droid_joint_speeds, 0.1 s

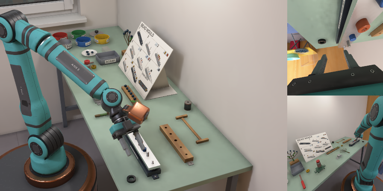R joints 44 -14 133 -61 24 76, 409 -446 91, 26 -75 -61, 94 33 0, 54. Camera 130 -1571 1050, 23 82 -52, 97 -26 1

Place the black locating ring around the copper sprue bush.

[0.27, 0.15, -0.03, -0.14, -0.20, 0.06, 0.51]
